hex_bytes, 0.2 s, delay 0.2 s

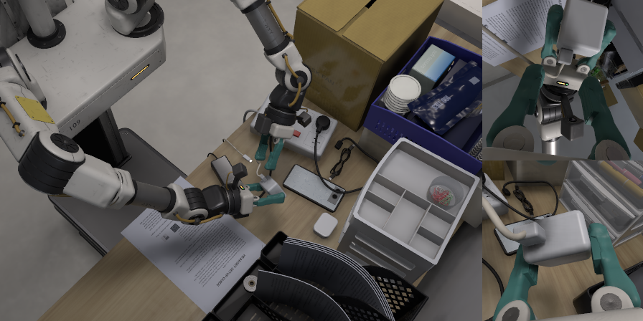R 83 1064 504, 91 27 31, 41 -50 -76, 45. L 67 999 554, -27 73 -63, 41 -50 -76, 34. Camera 1224, 1 88 48, 100 -1 0

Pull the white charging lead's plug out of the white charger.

80080080080080080081D86A80388680080080098F
